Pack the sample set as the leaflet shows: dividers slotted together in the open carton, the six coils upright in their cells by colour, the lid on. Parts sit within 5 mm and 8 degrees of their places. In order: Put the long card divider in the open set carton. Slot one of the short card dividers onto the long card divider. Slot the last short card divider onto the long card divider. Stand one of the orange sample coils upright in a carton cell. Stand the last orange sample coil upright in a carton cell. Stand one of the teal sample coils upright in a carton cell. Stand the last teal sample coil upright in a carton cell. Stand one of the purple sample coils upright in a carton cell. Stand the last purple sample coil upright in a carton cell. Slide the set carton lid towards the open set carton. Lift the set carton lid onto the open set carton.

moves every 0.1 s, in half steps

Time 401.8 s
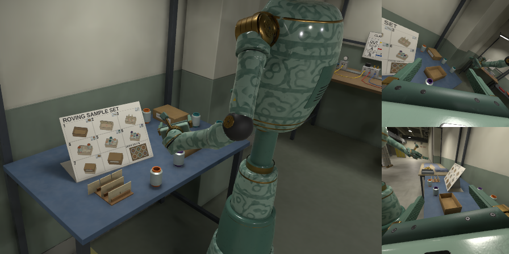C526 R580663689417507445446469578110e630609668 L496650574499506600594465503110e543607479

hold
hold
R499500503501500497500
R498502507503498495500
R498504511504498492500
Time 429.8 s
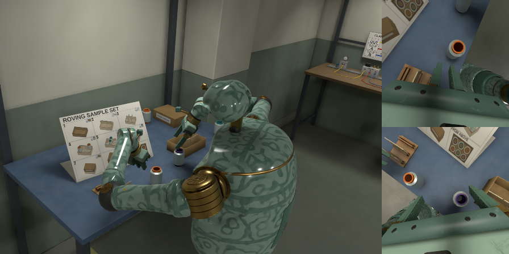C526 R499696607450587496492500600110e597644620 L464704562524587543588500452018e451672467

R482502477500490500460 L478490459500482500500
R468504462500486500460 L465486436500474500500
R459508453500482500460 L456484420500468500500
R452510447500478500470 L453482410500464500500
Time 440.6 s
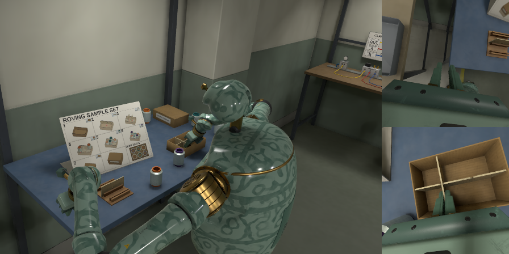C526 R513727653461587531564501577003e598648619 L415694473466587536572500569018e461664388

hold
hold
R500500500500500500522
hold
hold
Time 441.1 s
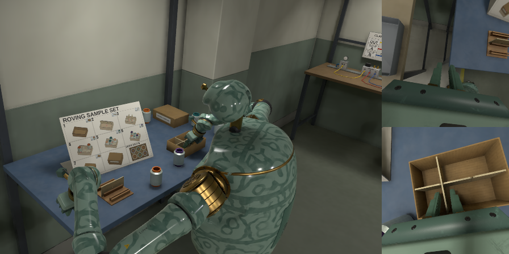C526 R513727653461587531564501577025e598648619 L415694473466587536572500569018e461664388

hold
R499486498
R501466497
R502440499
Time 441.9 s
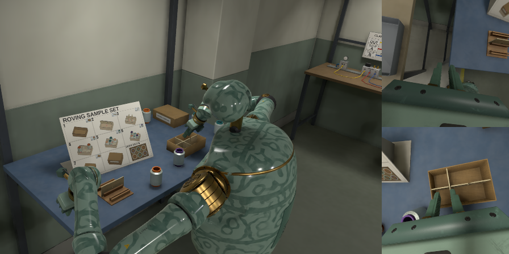C526 R510707649459587529559501581025e601641618 L415694473466587536572500569018e461664388

R443476433500466500500
R439492426500464500500
R438498422500464500500
R440500423500464500500
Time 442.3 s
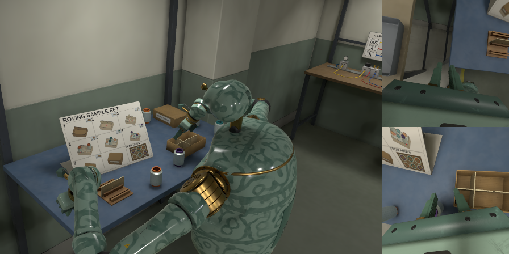C526 R498704634454587518537500593041e595648620 L415694474466587536572500569018e461664388

R440502423500462500500
R440504423500462500500
R440504423500464500500e441536505
R440506423498464501500
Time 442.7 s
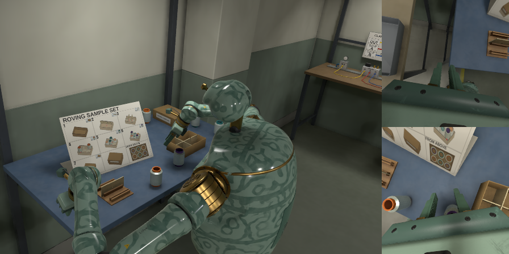C526 R485705618451587505510500600041e584657622 L415694474466587536572500569018e461664389

R440504423499462503500
R442506423500462500500
R442506423500464500500
R442506423500464500500
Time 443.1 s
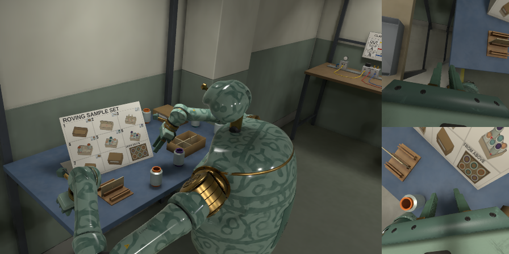C526 R472706601451587491482500598041e569664621 L415694473466587536572500569018e461664389

R445508424500464500500
R445508424499462503500
R445508424499462503500
R443508424500464500500
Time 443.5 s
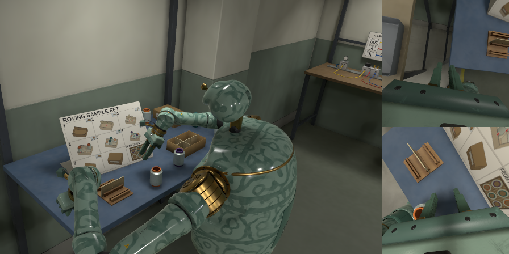C526 R460708585455587477456500590041e553669618 L415694473466587536572500569018e461664389

R442510423500464500500
R445512424501464502500
R448512427501464502500
R455510437500470500500
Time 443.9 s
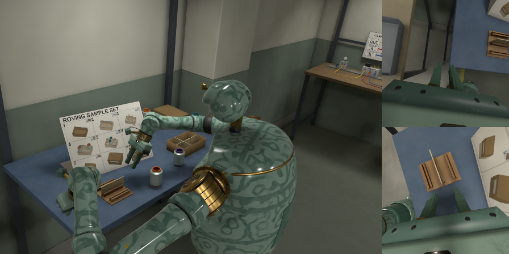C526 R447711569463587467433500574041e536670610 L415695473466587536572500569018e461664389

R467508452498478501500
R480504471499486503500
R492500488
hold
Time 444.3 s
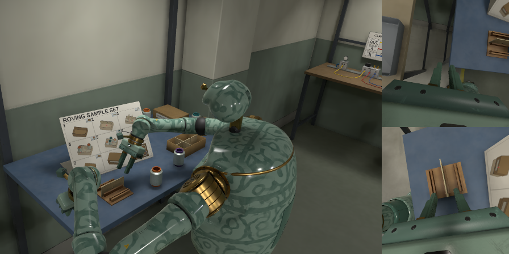C526 R442712562467586462425500566041e529670606 L415694473466587536572500569018e461664389

hold
R496518495502500499500
R490538489
R483550482
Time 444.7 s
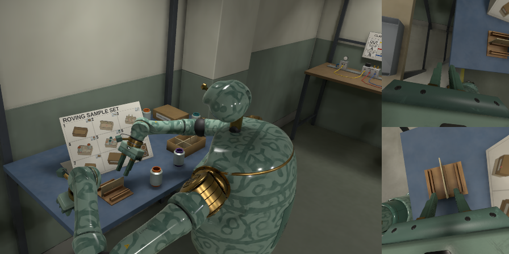C526 R441716561467587462425500566041e528672604 L415694473466587536572500569018e461664388

R483550480
R485544482
R489536485
R492518490
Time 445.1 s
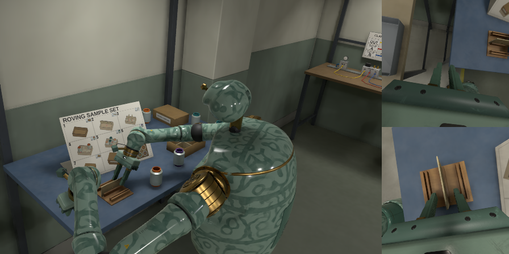C526 R437726557467587462425500566041e525676599 L415694473466587536572500569018e461664388

hold
R500500500
R501500502500500500460
hold
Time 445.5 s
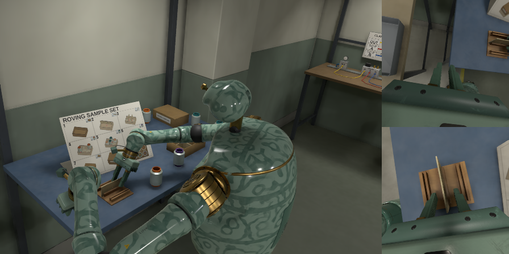C526 R437727557467587462425500566039e524677599 L415694473466587536572500569018e461664388

hold
hold
hold
hold
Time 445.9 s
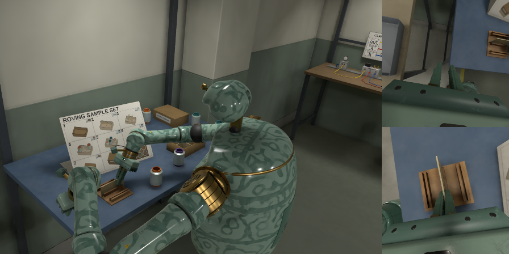C526 R437727557467587462425500566003e524677599 L415694473466587536572500569018e461664388

R502476499
R503450501500502500500
R507426508500504500500
R515416518500508500500
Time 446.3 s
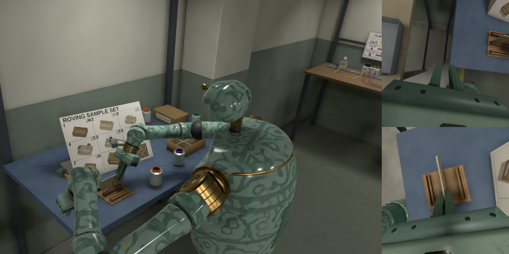C526 R438718557466587463426500567003e524672601 L415695473466587536572500569018e461664388

R533426542501516497500
R552448565501526497500
R563472580499532498500e576494550
R568488587499534498500e583500546
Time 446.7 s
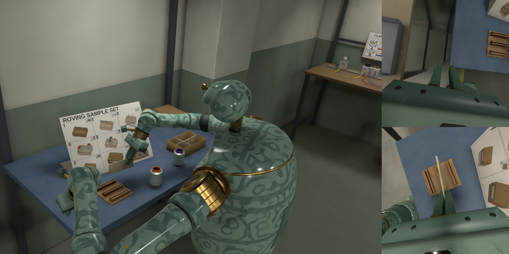C526 R447706569461587470439500579003e536667611 L415694473466587536572499569018e461664388

R568494589501536497500e586496541
R568496589501536496500
R571498590501536496500
R573500589501536497500
